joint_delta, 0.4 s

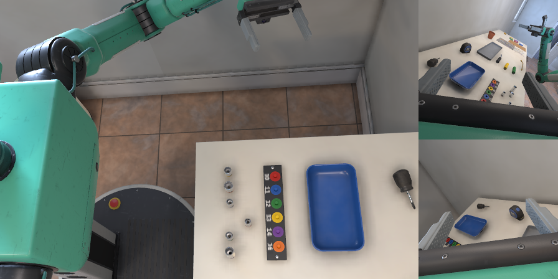R joints 19 40 26 123 -93 73 -5, 539 -368 316, 75 64 -15, 61 -76 -20, 110. L joints 21 48 6 107 -57 69 -34, 555 312 267, 32 -95 -7, -91 -33 26, 110. Torso joints 604. Camera 520 -274 1085, -13 40 -91, 99 1 -14

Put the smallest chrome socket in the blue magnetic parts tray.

R501500499500500500501500 L489504487530472475514481
